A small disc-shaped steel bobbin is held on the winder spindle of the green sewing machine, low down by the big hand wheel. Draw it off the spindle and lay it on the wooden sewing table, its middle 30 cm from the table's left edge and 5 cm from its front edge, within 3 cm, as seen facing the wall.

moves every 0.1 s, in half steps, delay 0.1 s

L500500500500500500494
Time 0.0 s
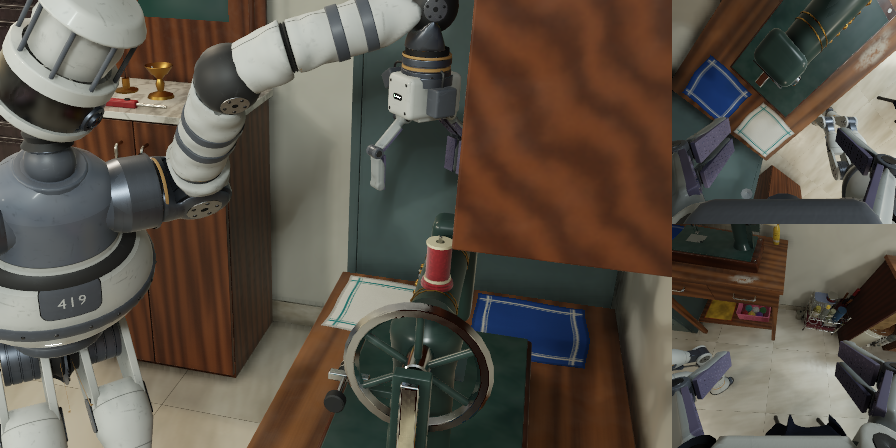C525 R352598401565573479481489402120e287612440 L528594490500600500414500450120e465560490

L495494493496498500500
L488482481492496501482
L475468463486494504500
L463456442481492506470
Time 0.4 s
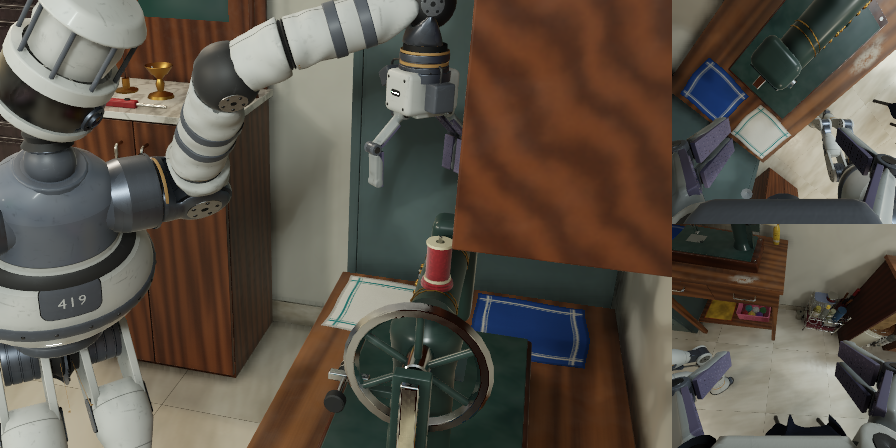C525 R352598401565573479481489402120e287612440 L526591486499600495415497448120e464559490

L451452425477490511500
L444456414477490513460
L439470407482490516460e485486512
L434486403490492521461e489488513
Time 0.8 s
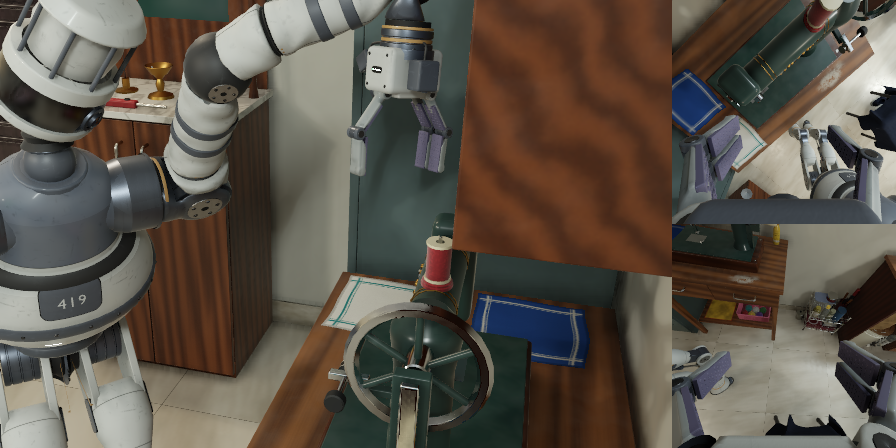C525 R352598401565573479481489402120e287612440 L517583472494598483419485444093e462557492

L432504403499494524500e501494510
L433522407507496527489e519502504
L440532416513498527500e532510502
L450532435515500522500e545514503
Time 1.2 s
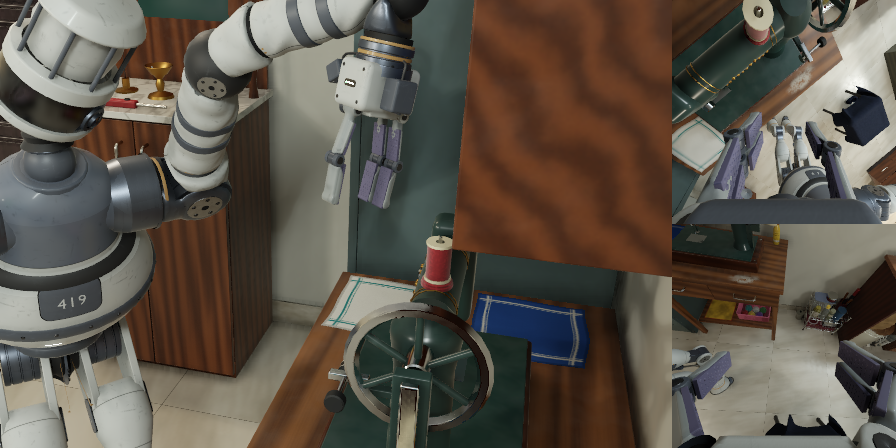C525 R352598401565573479481489402120e287612440 L504585454479596485425474440054e462556493

L457534447516500520500e555520506
L463530456514498518488e559526505
L470520463510494513500e553524504
L476518471507494509500e549528504
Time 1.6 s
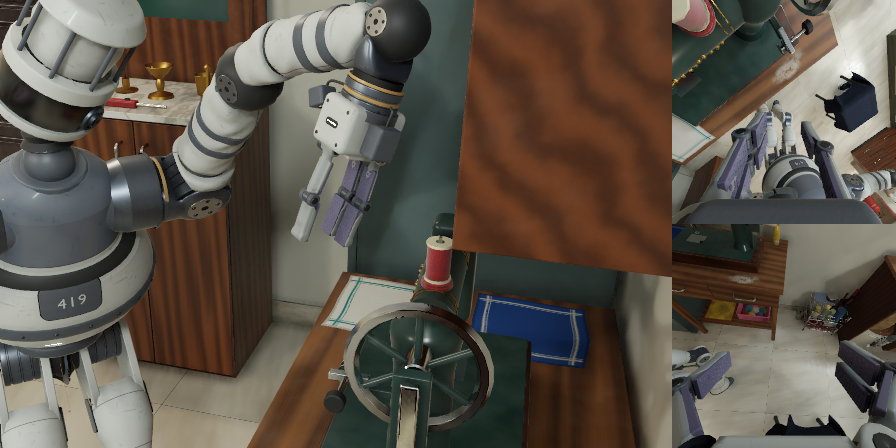C525 R352598401565573479481489402120e287612440 L496591443467594496428472436042e472560493

L479512474505492507500e538524500
L481510476503490506500e521518491
L477514475505490505500e502516484
L476514467506486497500e487512477
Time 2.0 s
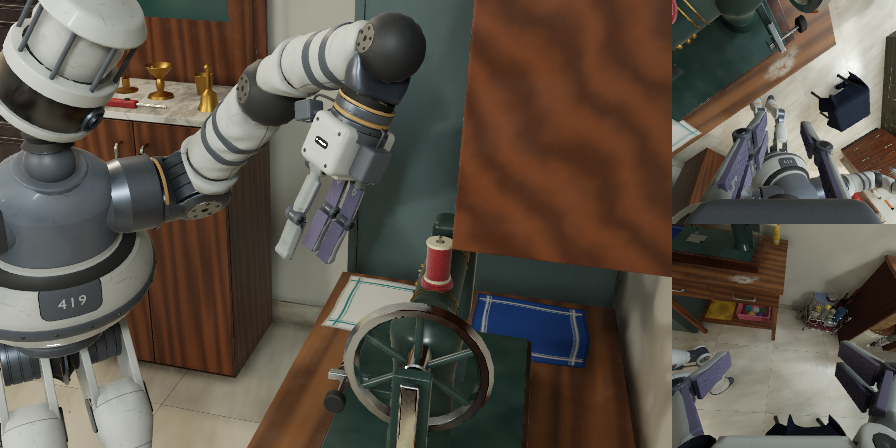C525 R352598401565573479481489402120e287612440 L492594438463593498434472431042e479565493

L477510462504478485500e472490487
L486508467499474476500
L495506478493476471500
L505506487490478469500e480452549
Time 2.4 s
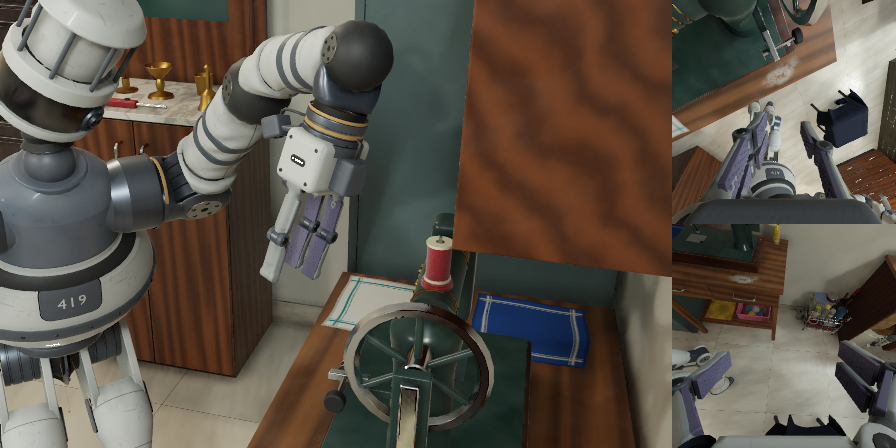C525 R352598401565573479481489402120e287612440 L488596432473596495442480421042e474564490

L505508489492482469500e520472554
L507506487490484467500e542488551
L508504485486484465500e537494544
L509508487488484465500e526498533
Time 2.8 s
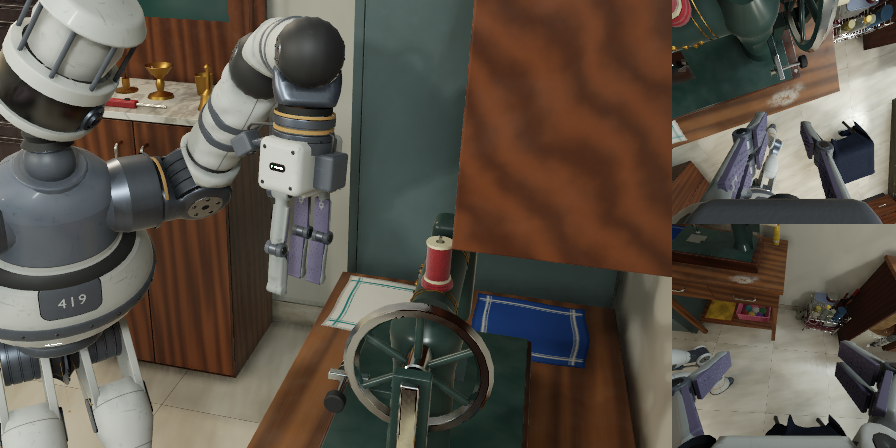C525 R352598401565573479481489402120e287612440 L489598429499599486449488415042e477558501

L509512489488482463500e519498524
L511514489490482463500e512498517
L513518490490484463500e505498509
L513518488492486465500e500500502
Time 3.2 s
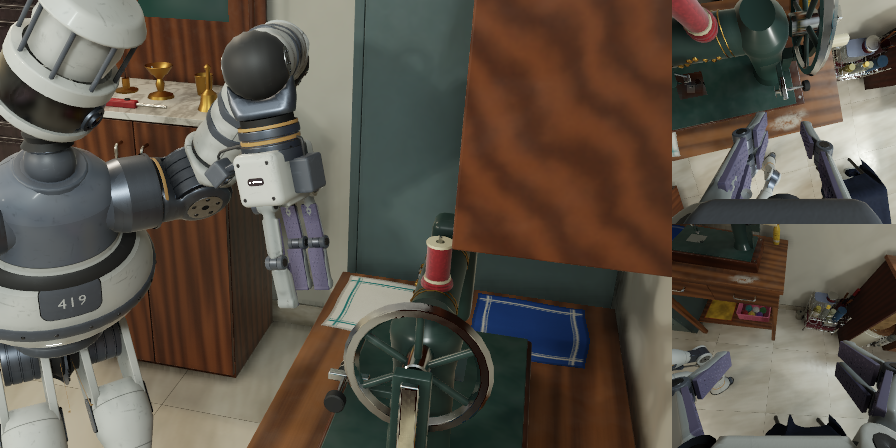C525 R352598401565573479481489402120e287612440 L491600427522596481456492410042e480558504

L513522490492484465500e500502496
L513524490492484465500e497504488
L513526490492484463500e494504485
L511526491492486465500e491508479
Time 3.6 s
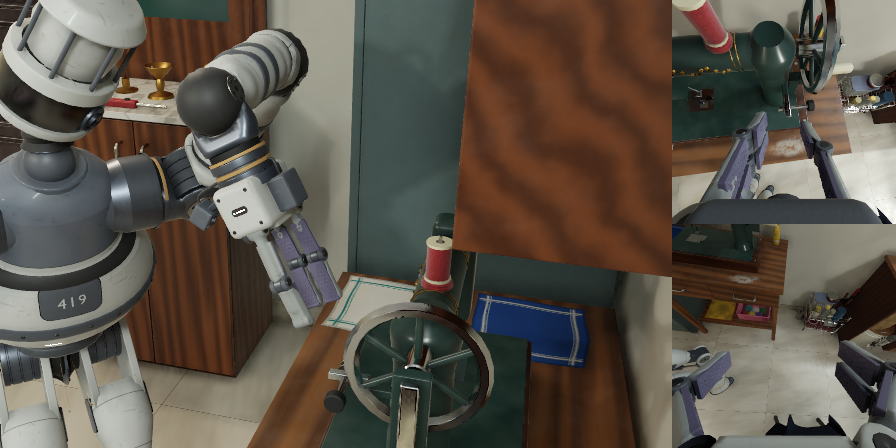C525 R352598401565573479481489402120e287612440 L494605425547586480465497406042e479558504

L511524493494488468500e493510477
L509522495495490474500e495512476
L507514495496490480500e495510478
L504512496499494488500e496508484
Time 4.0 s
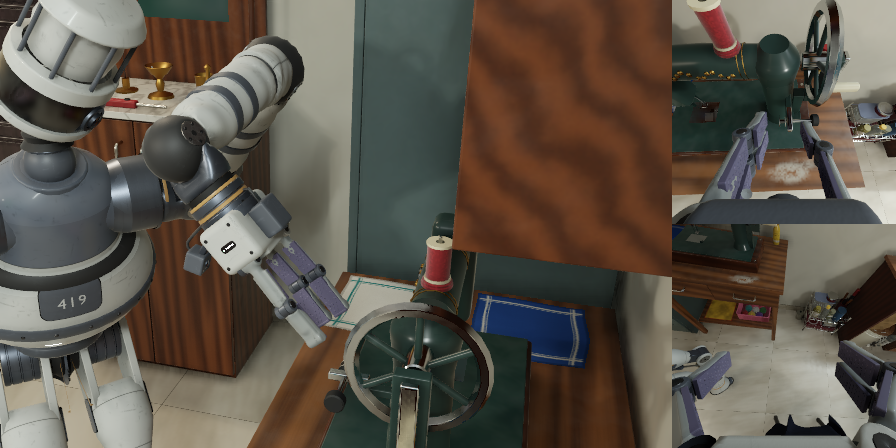C525 R352598401565573479481489402120e287612440 L496609424565573481472499404042e478560499

L502504498499498494500e497504492
hold
hold
hold
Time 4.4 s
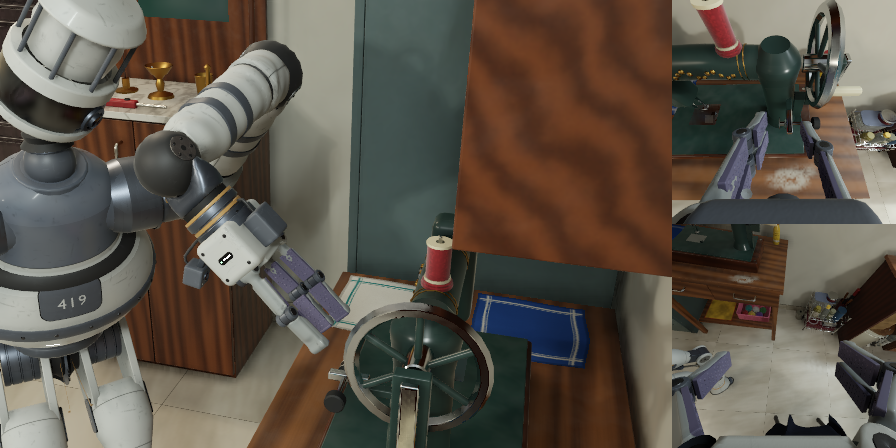C525 R352598401565573479481489402120e287612440 L496610423568571482474500403042e478561497

hold
L512510501500498500487e514512496
L522518499502498500481e528522495
L530528497e530524495
L530528497500500500500e522518497
